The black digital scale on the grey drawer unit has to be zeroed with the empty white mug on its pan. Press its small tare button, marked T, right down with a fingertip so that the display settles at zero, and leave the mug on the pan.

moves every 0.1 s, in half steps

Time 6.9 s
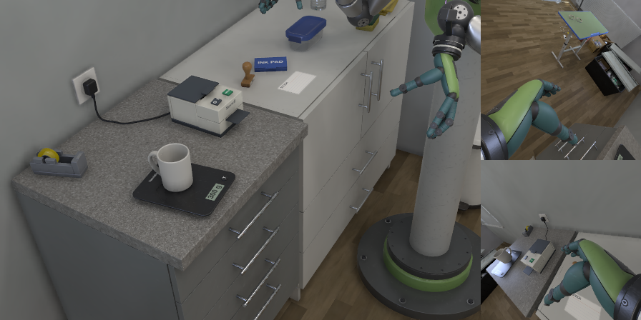C538 R520674650479559422406509533096t515488623i521606624m504606625r487607622l472604602e591712714 L583674501423560477447459574096t515512623i521394624m504394625r487393622l472396602e673675500

hold
Lt507496501i500497499m500499500
Lt537474501i501491496m500491499r500496499
Lt557443487i503475486m500478495r499487495l497496497
Lt549419466i505470479m500462483r497472485l494491493
Lt509414453i504473478m500465480r496470480l490484486
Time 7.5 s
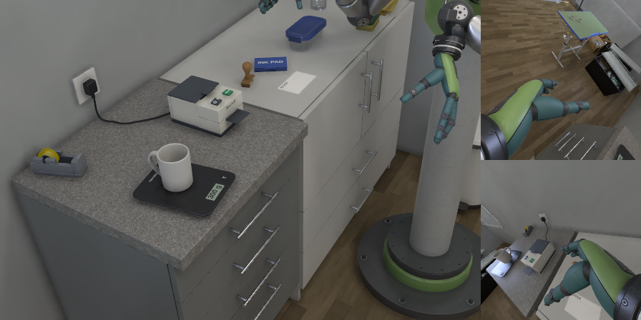C538 R520674650479559422406509533096t515488623i521606624m504606625r487607622l472604602e591712714 L583674501423560477447459574073t575458611i524372612m504369619r486378615l469393601e673675500

Lt485441465i503485485m500479484l491484485
Lt480470482i501495495m501492492r498491492l495493493
Lt489491495i499500500m500500499l498498497
Lt495506506i493523517m499525515r500511509l499501501
Lt492521512i491557526m499575515r502552521l502523512
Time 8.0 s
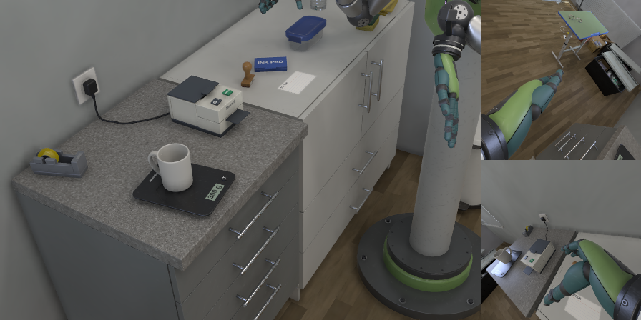C538 R520674650479559422406509533096t515488623i521606624m504606625r487607622l472604602e591712714 L583674501423560477447459574024t558400578i523368609m504355612r483360603l461382592e673675500

Lt483535511i493577518m502599479r506591498l510562506
Lt472543500i498559504m503571454r507584458l515574476
Lt473535493i500531497m503529460r504545450l511549456
Lt483521494l507516468
Lt491507496i500504499m500502493r500501492l503501488
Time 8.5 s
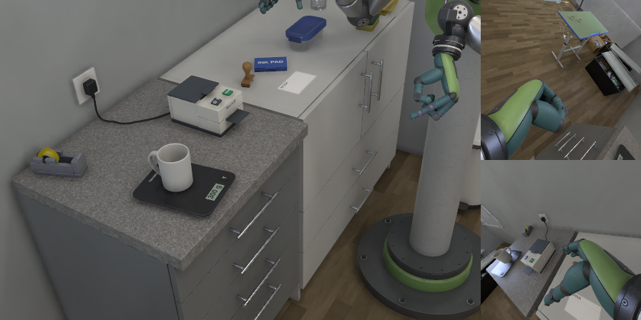C538 R520674650479559422406509533096t515488623i521606624m504606625r487607622l472604602e591712714 L583674501423560477447459574000t526452583i516446626m506456579r490460571l477462565e673675500

Lt497502498i500503499m500500495r500500495l501500495
L488504502496502501500t498502499i501503499
L467512508492504503500i501503499
L444518513487506504500t498502500
L431522515483508504500
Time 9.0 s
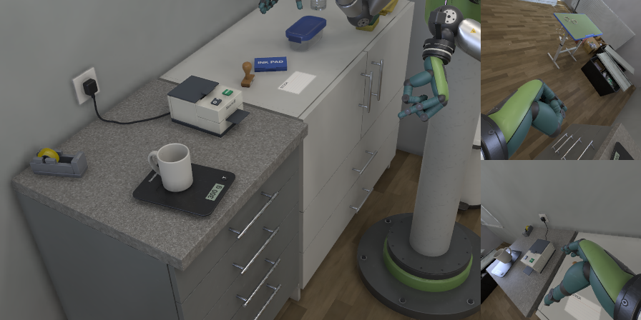C538 R520674650479559422406509533096t515488623i521606624m504606625r487607622l472604602e591712714 L578676502422557476449462577000t522455580i518452624m506456574r490460566l478462560e670670498

L429524517481510504500e445444475
L436522514484510502500e444472485
L446518511486508500500e448496493
L450516510486508500500e452506498
L448518511486510498500e453526504
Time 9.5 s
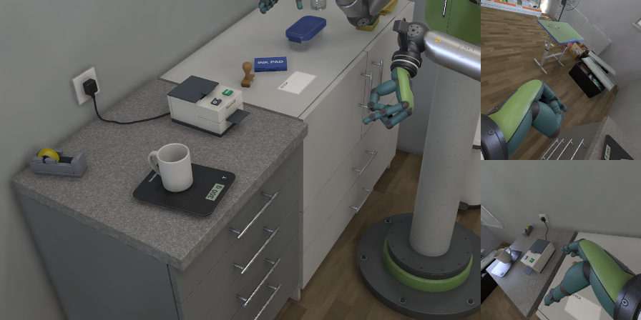C538 R520674650479559422406509533096t515488623i521606624m504606625r487607622l472604602e591712714 L559681505418551474456475586000t521456581i518454624m506456574r490460566l478462560e655663494

L440522514484512496500e447566517
L431524515482514496500e442590529
L421528518479516493500
L411532521475518491500
L404534522476522487500
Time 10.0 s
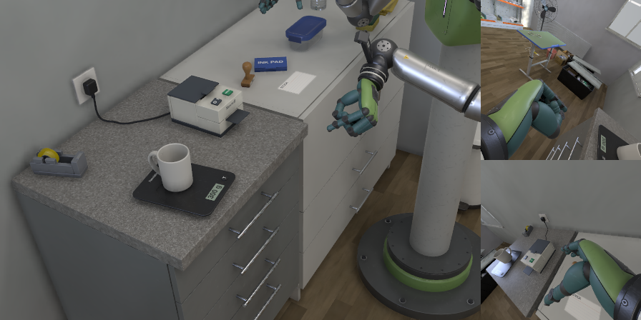C538 R520674650479559422406509533096t515488623i521606624m504606625r487607622l472604602e591712714 L539688509418552475468494594000t521456581i518454624m506456574r490460566l478462560e638682501

L407534520476522483500e438530528
L411534517476522483500e442520525
L415534517476524481500e448514526
L419534516479524479500e452510524
L424532514481524479500e455506522
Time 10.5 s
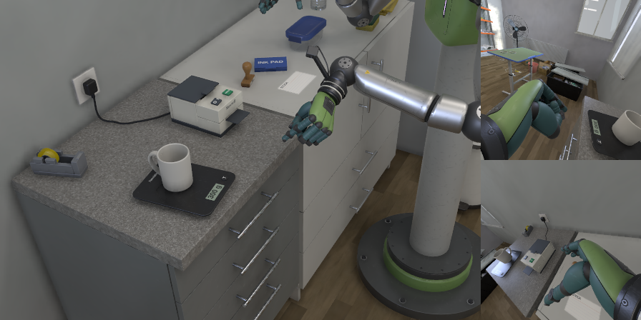C538 R520674650479559422406509533096t515488623i521606624m504606625r487607622l472604602e591712714 L514698515424562480490520598000t521456581i518454624m506456574r490460566l478462560e622688509

L430532513481524479500e459502521
L432532511481524477500e459500519
L436532510483524478500e461496519
L438534510485524476500
L442536511485524476500
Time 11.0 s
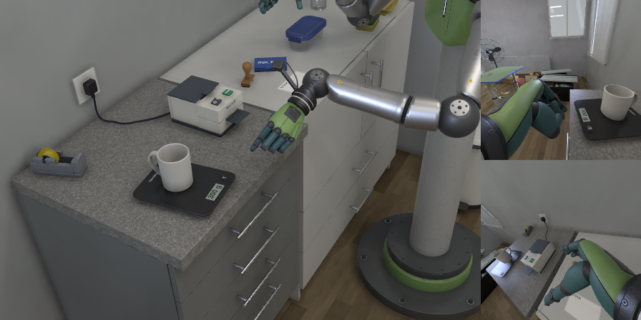C538 R520674650479559422406509533096t515488623i521606624m504606625r487607622l472604602e591712714 L496707518435574484518536592000t521456581i518454624m506456574r490460566l478462560e610688515

L442536509485526476500
L447536507487526476500
L451540508489526476500
L457542506489526478500
L463540505490526481500
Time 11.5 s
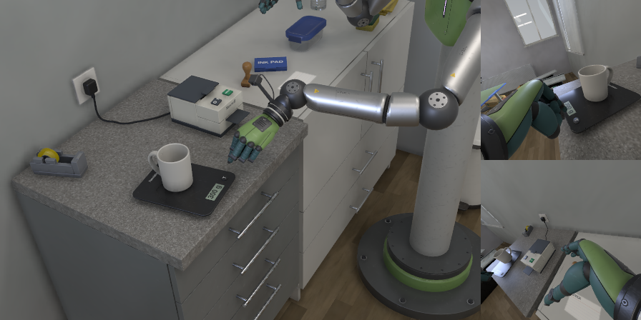C538 R520674650479559422406509533096t515488623i521606624m504606625r487607622l472604602e591712714 L483716521448584487545540580000t521456581i518454624m506456574r490460566l478462560e600686520

L473536505492522483500
L484532502494516485500e485488504
L492526501495512489500
L498516498497508494500
L500508500501504496500
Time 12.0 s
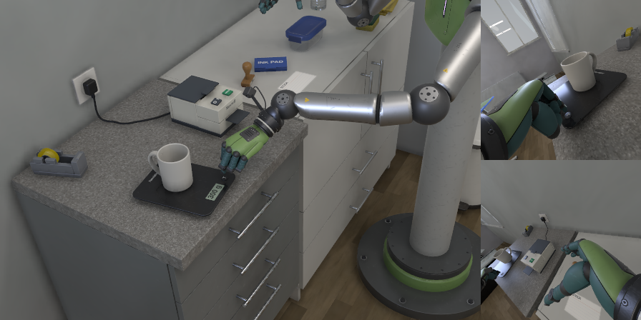C538 R520674650479559422406509533096t515488623i521606624m504606625r487607622l472604602e591712714 L478725522458590489564537567000t521456581i518454624m506456574r490460566l478462560e597684522

L500502500500502498500
hold
hold
L500512498
L501522496
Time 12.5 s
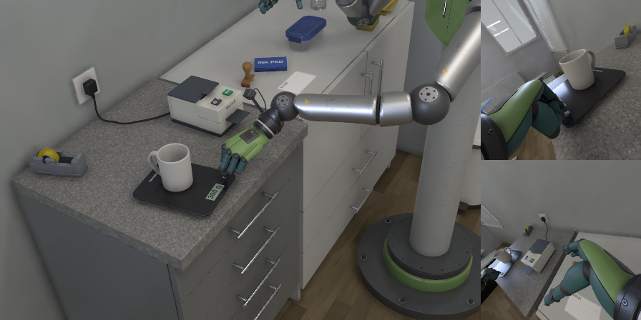C538 R520674650479559422406509533096t515488623i521606624m504606625r487607622l472604602e591712714 L478726522459591490565537567000t521456581i518454624m506456574r490460566l478462560e597684522

L500522498
L500516500
L500514500
L500518500i499498501
hold
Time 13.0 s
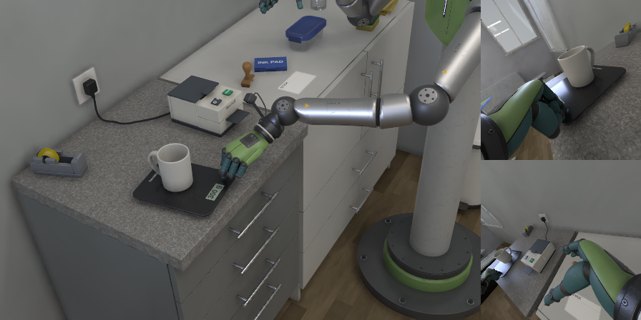C538 R520674650479559422406509533096t515488623i521606624m504606625r487607622l472604602e591712714 L477729521458590490564537567000t521456581i518454624m506456574r490460566l478462560e597685523

Li499497501
L500516498
hold
L500512498
L502492498i499497501
L504466499500500500500
L512434502500500502500i500499500
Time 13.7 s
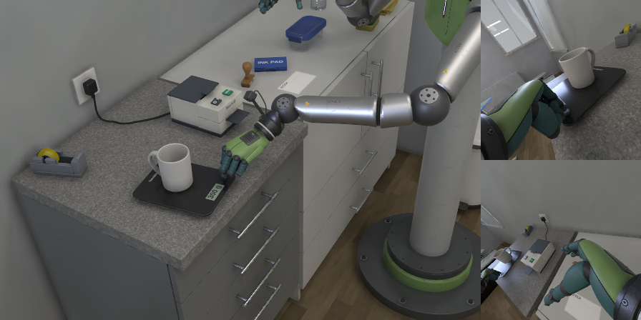C538 R520674650479559422406509533096t515488623i521606624m504606625r487607622l472604602e591712715 L478726521459590490565537567000t521456581i517451625m506456574r490460566l478462560e597684522

L527412510500500502500i500501500e519470464
L548414516500500502500e532470456
L564428520500500502500i500501500e542478455
L562452520500500502500e539486465
L548470516
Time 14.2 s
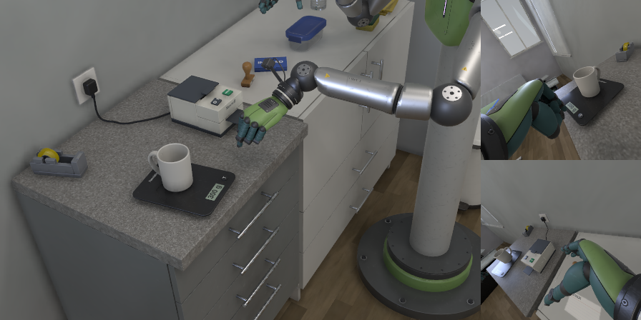C538 R520674650479559422406509533096t515488623i521606624m504606625r487607622l472604602e591712714 L490706526456589489563539567000t521456581i517452625m506456574r490460566l478462560e606678512

L527486510
L510494503
hold
hold
hold
Lt500499508i499491503m500500504r500500501
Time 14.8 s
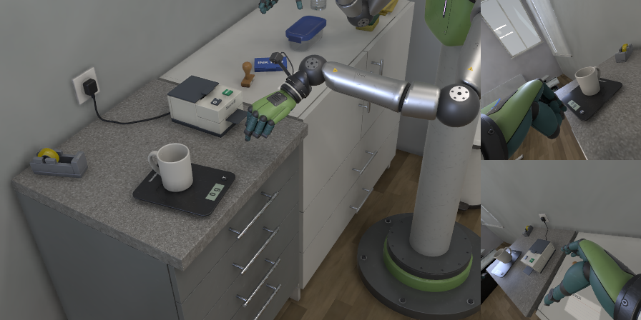C538 R520674650479559422406509533096t515488623i521606624m504606625r487607622l472604602e591712714 L494704527456589489563539567000t521456581i517452625m506456574r490460566l478462560e608678510

Lt498507527i499476504m499497520r500502513l501501505
Lt496530541i501457502m498476541r498490539l500499526
Lt495553532i503457499m498446543r496453553l497475546
Lt497547514i502465495m499449527r496436539l492441537
Lt499525501i503479495m500464508r500454515l494441515
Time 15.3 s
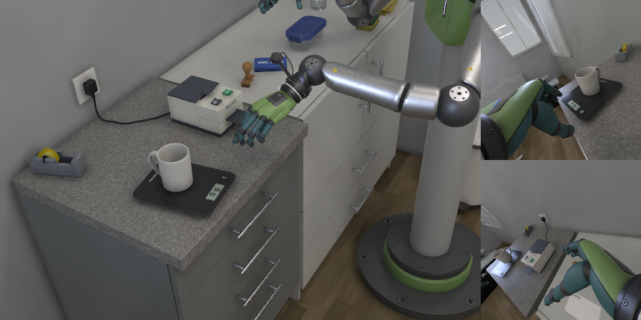C538 R520674650479559422406509533096t515488623i521606624m504606625r487607622l472604602e591712714 L494704527456589489563539567079t516502625i519406627m504410625r486419623l474436608e608678510

Lt500509498m500483500r501480499l498461495
Lt500504499i502493498r501489498
Ll501494497
Lr500495499
hold
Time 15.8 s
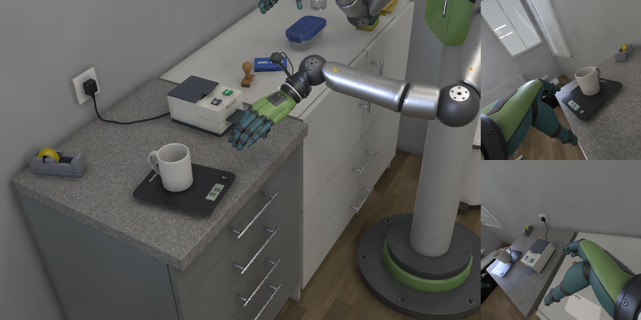C538 R520674650479559422406509533096t515488623i521606624m504606625r487607622l472604602e591712714 L494704527456589489563539567096t515512623i521395624m504393625r488393622l472396602e608678510

hold
hold
hold
hold
hold
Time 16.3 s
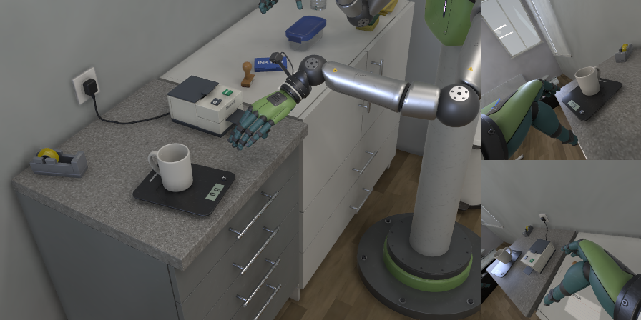C538 R520674650479559422406509533096t515488623i521606624m504606625r487607622l472604602e591712714 L494704527456589489563539567096t515512623i521394624m504393625r487393622l472396602e608678510

hold
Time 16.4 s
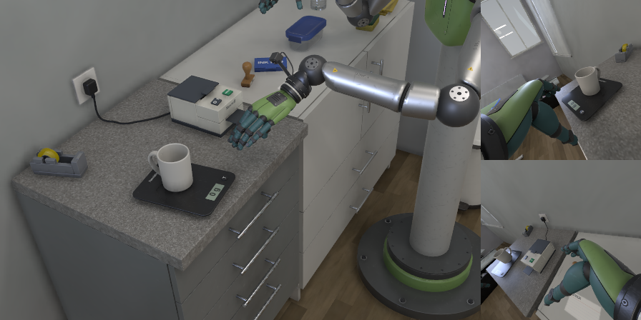C538 R520674650479559422406509533096t515488623i521606624m504606625r487607622l472604602e591712714 L494704527456589489563539567096t515512623i521394624m504393625r487393622l472396602e608678510

hold
hold
hold
hold
hold
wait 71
done
